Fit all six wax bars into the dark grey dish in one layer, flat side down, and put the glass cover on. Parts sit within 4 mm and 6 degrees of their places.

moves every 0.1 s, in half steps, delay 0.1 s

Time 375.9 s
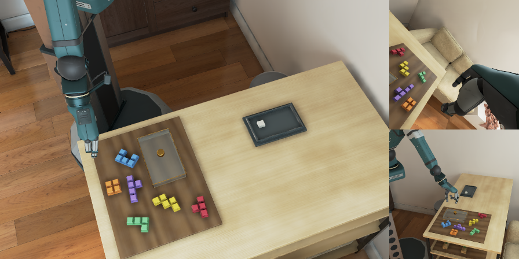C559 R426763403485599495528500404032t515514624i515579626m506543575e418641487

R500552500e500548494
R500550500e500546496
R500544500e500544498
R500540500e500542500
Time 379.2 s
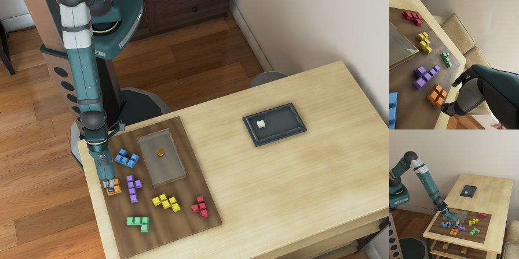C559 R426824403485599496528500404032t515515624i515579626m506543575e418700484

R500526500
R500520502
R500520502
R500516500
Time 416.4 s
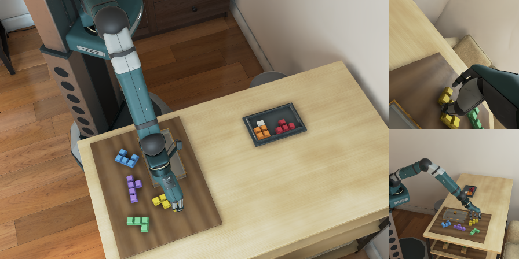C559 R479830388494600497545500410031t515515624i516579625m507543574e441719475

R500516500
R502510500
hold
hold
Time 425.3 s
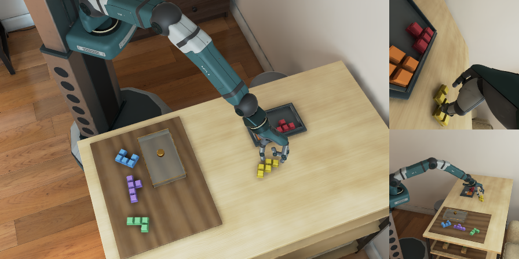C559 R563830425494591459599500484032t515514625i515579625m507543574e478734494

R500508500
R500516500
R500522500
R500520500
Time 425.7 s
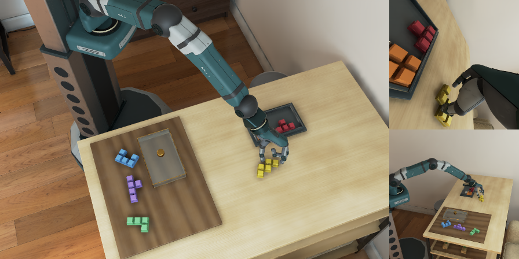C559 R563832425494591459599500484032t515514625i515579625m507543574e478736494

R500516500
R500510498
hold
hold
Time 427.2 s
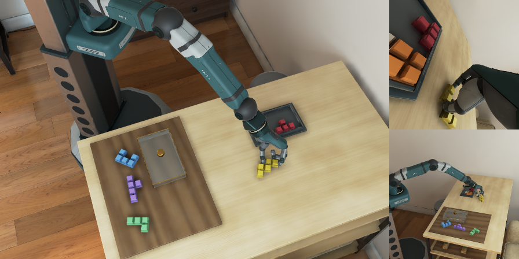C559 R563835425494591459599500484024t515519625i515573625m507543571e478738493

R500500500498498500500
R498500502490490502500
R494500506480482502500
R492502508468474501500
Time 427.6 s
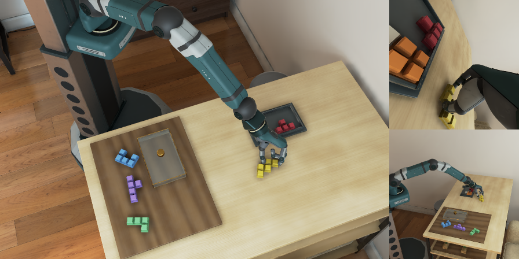C559 R563835425495589454599500489024t515520624i515573626m507543569e478738494

R490504510460470501500
R490506508458472501500
R492506506460476499500
R492506506468484497500
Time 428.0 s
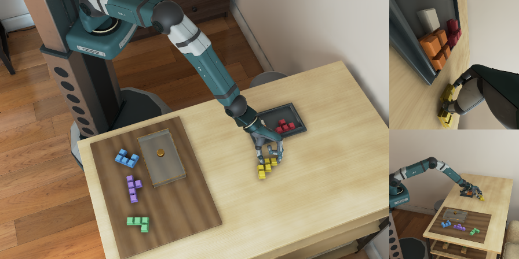C559 R561835426507572431599500510024t515520624i515573626m507543569e478734495

R494502504478490497500
R498488500488494498500
R500472504
R505458524502498500500
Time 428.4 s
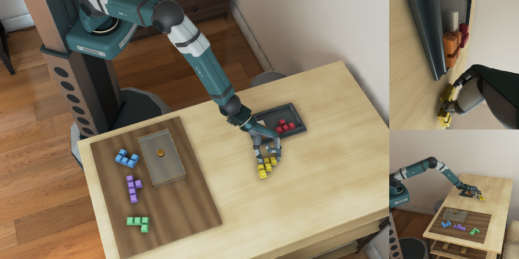C559 R561833427514561422599500517023t515520624i515573626m507543569e478733496

R511452548506496502500
R518462576508492502500
R522478598510490502500
R524490609510488504500
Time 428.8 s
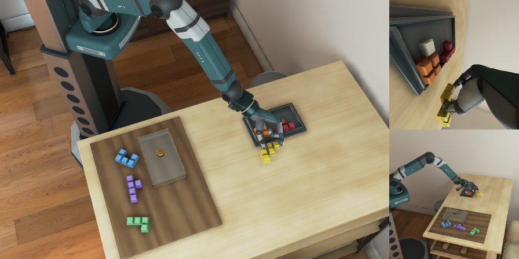C559 R564825440517564425598500522023t515520624i515573626m507543569e478724501

R524496609510488504500
R522500602510490502500
R520502586510490502500
R515508562506494502500
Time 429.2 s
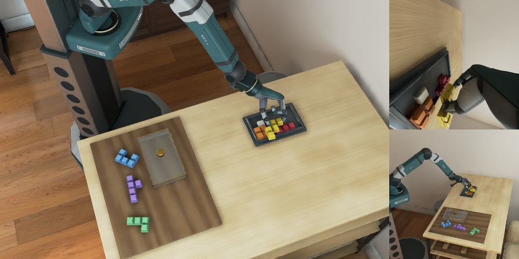C559 R569825462522570432595500530023t515520624i515573626m507543569e480718511

R509516538504496502500
R504514518
hold
hold
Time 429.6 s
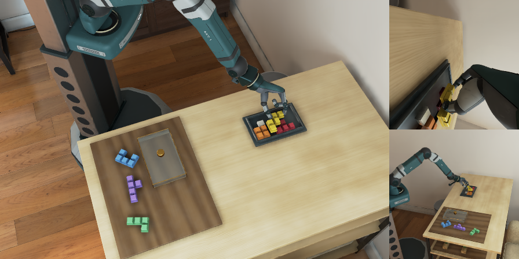C559 R570827469522572434595500532023t515520624i515573626m507543569e481718514

hold
R500502502496498498500
R500504504494496498500
R500508504494496498500
R498512502
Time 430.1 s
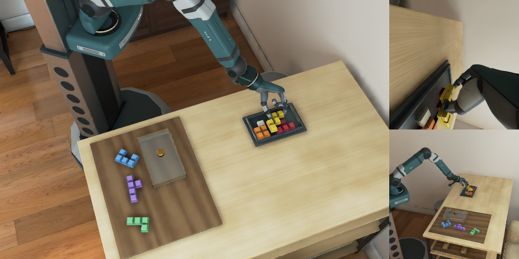C559 R570827470524570433594500534023t515520624i515573626m507543569e482718514

R498512500
R500510500
R500508500
R500508500
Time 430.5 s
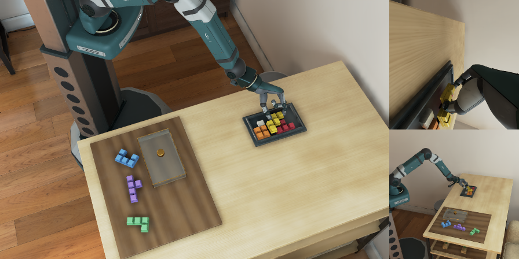C559 R570830470525569432594500535023t515520624i515573626m507543569e483720514

R500508500
R500508500
R500508500
R502506498
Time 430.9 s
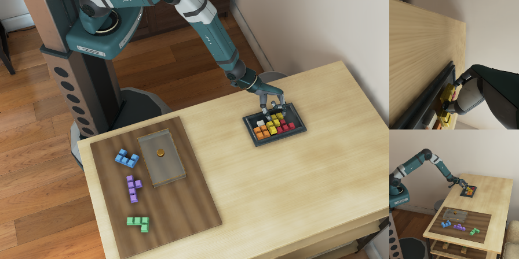C559 R570832470525569432594500535023t515520624i515573626m507543569e483721514

R502506496
hold
R500502500
hold
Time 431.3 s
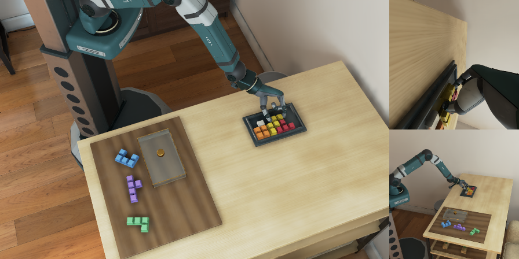C559 R571833469525569432594500534023t515520624i515573626m507543569e484723513

hold
hold
hold
R498500498498500500500t500503500i501496499
Rt500501500i500499500
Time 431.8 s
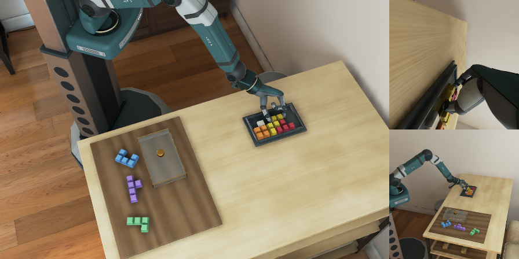C559 R571833469525569432594500535023t515520624i515573626m507543569e484723513

Rt500499500i500501500
R500500500t500497500i500504500
Rt500496500i500504500
R500500500500500500500t500497500
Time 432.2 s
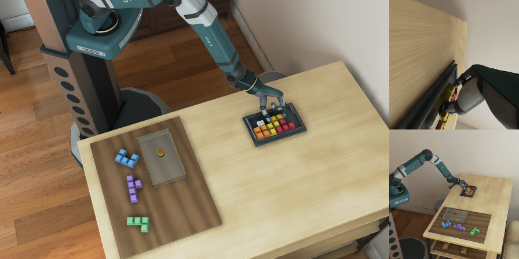C559 R570833469525569432594500535026t515518624i515575626m507543569e484723513

Rt500499500m500500502
Rm500500504
hold
Rm500500503
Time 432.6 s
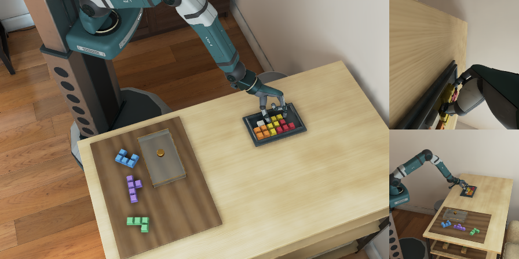C559 R571833469525569432594500535030t515516624i515578626m507543571e484723513

hold
Rm500500501
hold
R500496500m500500501
R500484500
R498466500t500506500i500494500
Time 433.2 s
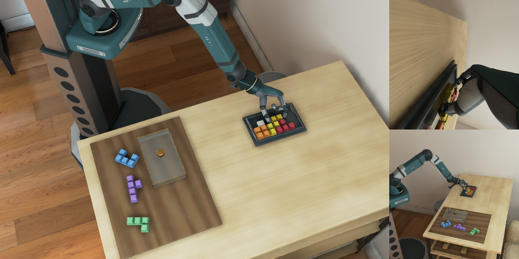C559 R570833469525569432594500535029t515516624i515578626m507543574e484723513

R488442496504504502500t500511500
R470430489508508504500t500507500i500494500
R433448476518518506500t500504500i500493500
R401474462526530509500i500497500
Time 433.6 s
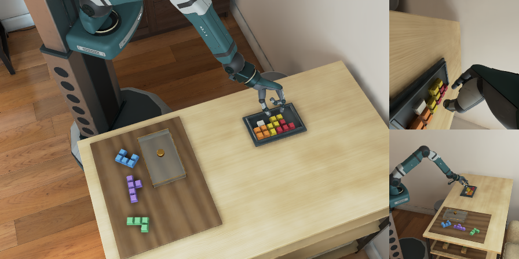C559 R566820468521572434595500531018t515524624i515572626m507543574e478713515

R385488457530536509500t501503499i501495499m500500498
R381494455532542507500t500501499i500496499m499500500
R379496453534546503500t500503499i500495499m500500498
R377498451534550501500t500499500i500499500m500500501
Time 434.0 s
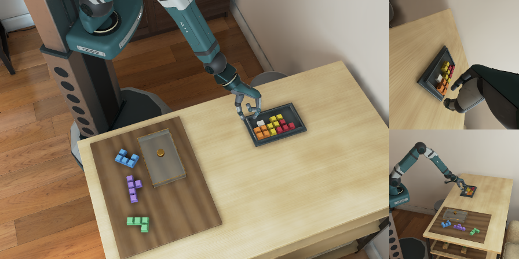C559 R537818459499588452600501499013t515526624i515565625m506543573e464700511

R375500451534554497500t500502500i500499500m500500499
R375500451532558495500t500502500i500499500m500500498
R375498451532562491500m500500497
R377498451530566489500t500499501i500502501m500500502
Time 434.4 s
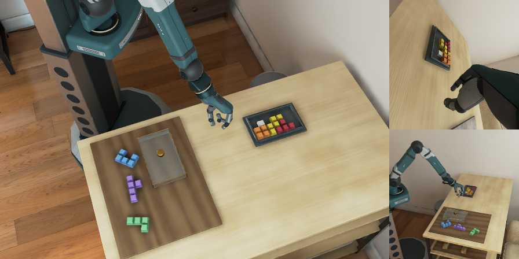C559 R514819452488596475593502463011t515528624i515564625m506543572e456696507

R379500453528566485500t500499501m500500502
R383500455524566483500
R383502457520566482500m500501501
R385502459516566480500
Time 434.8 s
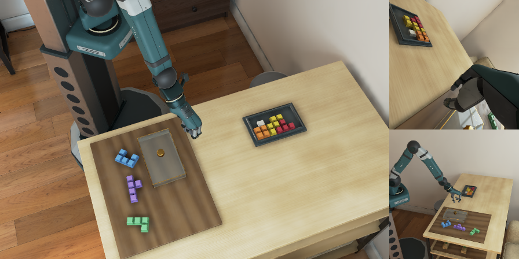C559 R490818444494600499565503424013t515527625i516567626m506543573e444691504

R385502461513568478500
R385500463511568476500
R383502465507568474500
R381502467505566474500
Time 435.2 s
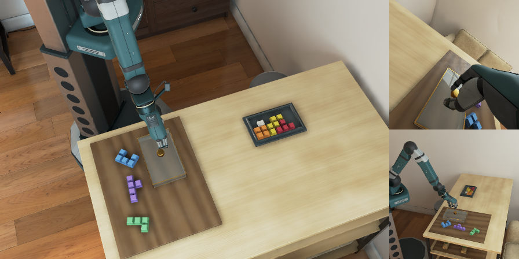C559 R467818437514599507521504402014t515527625i516567626m507544574e434689501

R379502467501566474500
R379506467497566472500
R391520472495556476500
R409534478494544482500
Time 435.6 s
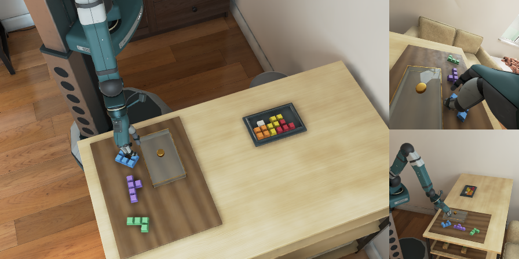C559 R445819430535593496474505404014t515527625i516567626m507544574e424689498

R442544485496528488500
R472542493
R488526496498504500500
R492510500
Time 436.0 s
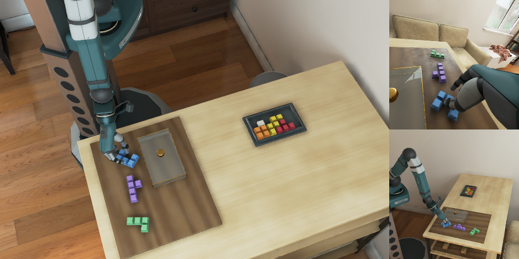C559 R435827428541591487459506409014t515527625i516567626m507544574e420695489

hold
hold
hold
hold
R502508500
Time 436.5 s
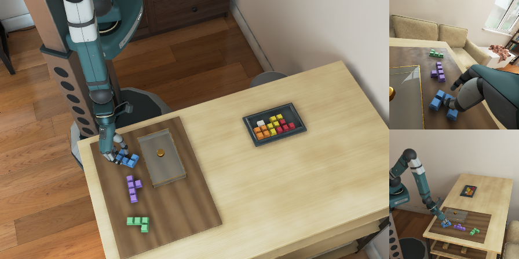C559 R435828428541590487458505409014t515527625i516567626m507544574e420696488

R504518500
R502520500
R500518500500500500500
R500516502
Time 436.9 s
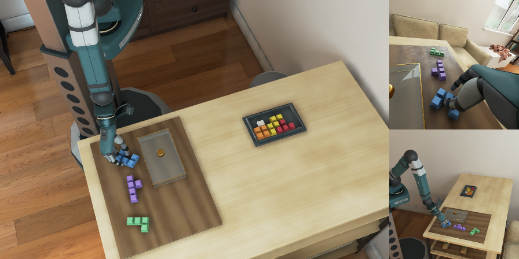C559 R435831428541590487458506409014t515527625i516567626m507544574e420698486

R502510500
R500506500
hold
R500500500
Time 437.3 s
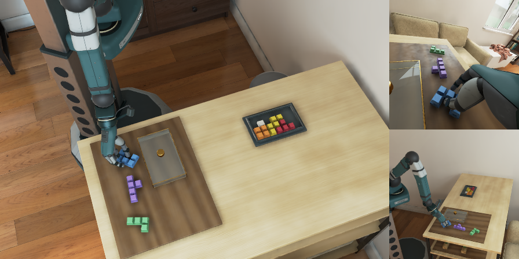C559 R435833428541590487458506409014t515527625i516567626m507544574e420700484

Rt500506500i500493500
hold
Ri500493500
Rt500501499i500496499
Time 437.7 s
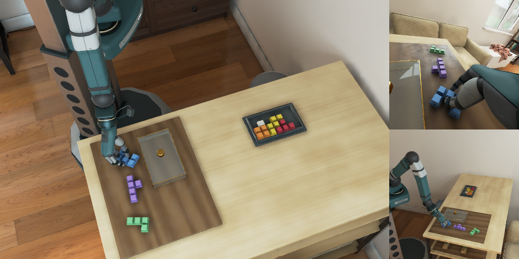C559 R435833428541590487458506409008t515530625i515562626m507544574e420700484

Rt500505499i501494498m500500499
Rm500500497
Rt500506499i501495499
Rm500500497
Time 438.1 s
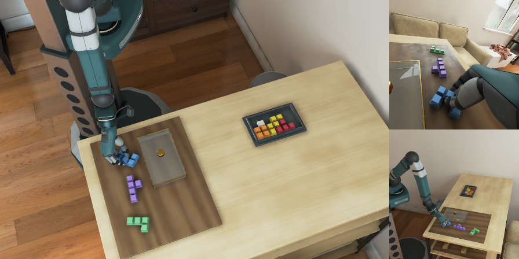C559 R435833428541590487458505409007t515530625i516560626m507544572e420700484

Rm500500497
hold
hold
R502500498504492508500
R502498496508480516500
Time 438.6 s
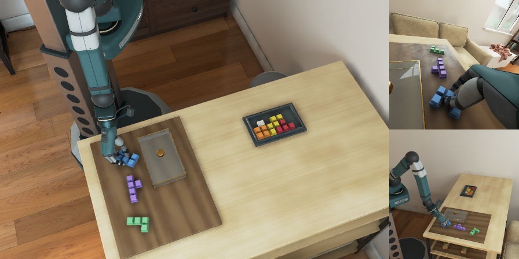C559 R435833428541590487458505409006t515531625i516560626m507544569e420700484

R504498496509470524500
R506498496509462530500
R508498496507456532500
R508498498505452532500
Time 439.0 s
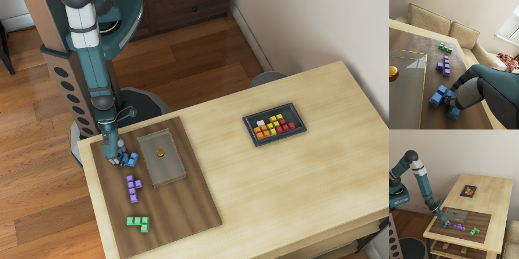C559 R435833427526596499477506403006t515531625i516560626m507544569e421698486

R508500500501450532500
R506500500499450530500
R506500502497450530500
R508500504493450530500
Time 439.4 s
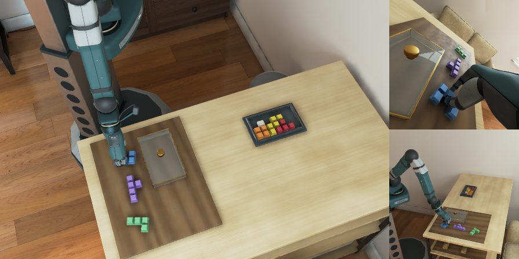C559 R435833427501600506513506401006t515531625i516560626m507544569e422698487

R506500506491450528500
R506502506489452528500
R504502508485452528500
R504502510481454528500
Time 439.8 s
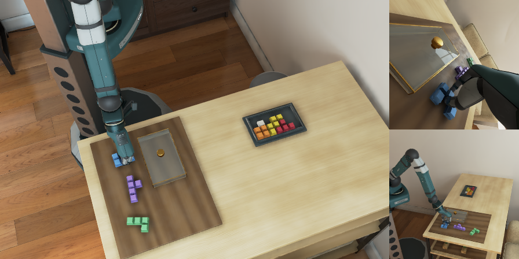C559 R436833428478597495547506412006t515531625i516560626m507544569e424697487

R504504510477456529500
R502504510475458529500
R500504510475464527500
R500504510475470523500
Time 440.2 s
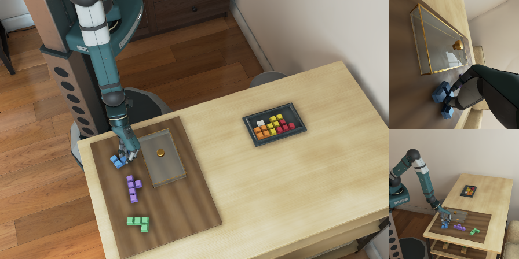C559 R436833429464588469573506431006t515531625i516560626m507544569e426698486

R500504508478478516500t501505499m500500499
R500504506484486510500t501504499i500497499
R500504502490492506500t500501500i500499500m500499500
R500502500t500499500i500501500m500500501
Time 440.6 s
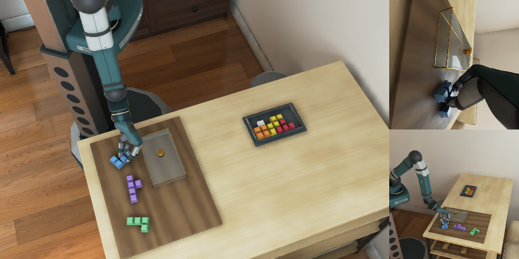C559 R436833430460576449583506444006t515531625i516560626m507544568e428702484

Rt500497500i500503500
Rt500495500i500505500
Rt500494499i500508499m500500502
Rt500497499m500499503
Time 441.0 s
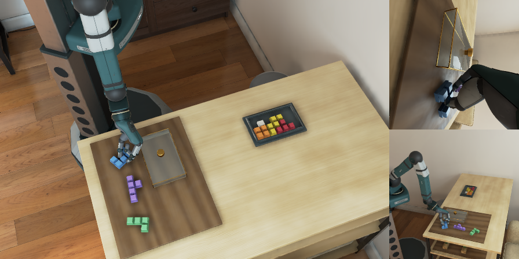C559 R436833430460575447583506445011t515528625i516563626m507544569e428702483

Rt500500499i500503500m500499503
Rt500502500m500500502
Ri500499500m500500502
hold
hold
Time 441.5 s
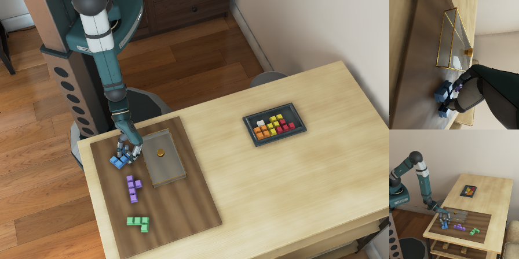C559 R436833430460575447583506445014t515526624i516568625m507543574e428702483

R500486500
R498472500504504498500t500493500i500506500
R498472498514514490500t500481500i500518500
R498480496524524479500t500477500i500523500
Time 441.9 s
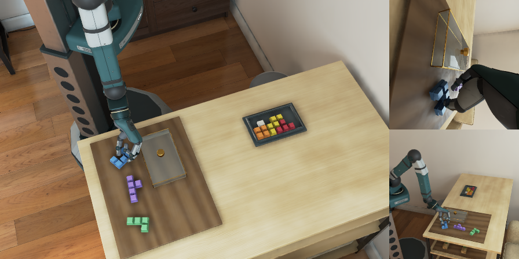C559 R436830430460577450582506443018t515524624i516570625m507543574e427699486

R498488492529536473500
R496492492531544467500
R496494492527550465500
R496496492523552465500
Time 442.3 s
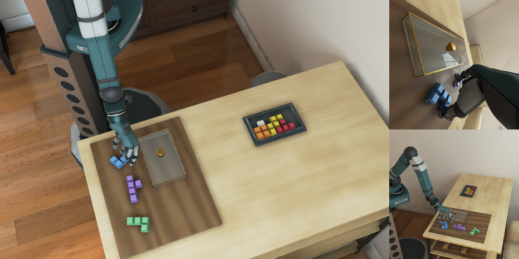C559 R435828429468592479564504423049t515503624i516591625m507543574e425694491

R494498494519554466500
R492498496515554466500
R492500498509554466500
R492500498505556464500
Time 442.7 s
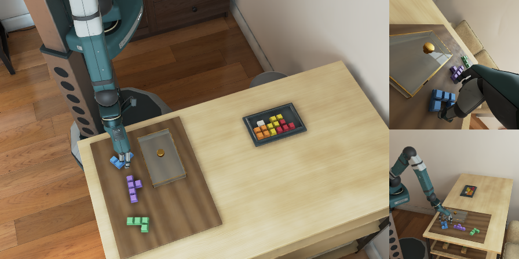C559 R435828429490599500529503404050t515502624i516591625m507543574e422694491

R492500500503556464500
R492500502499556462500
R490502504495554462500
R490502504491552460500
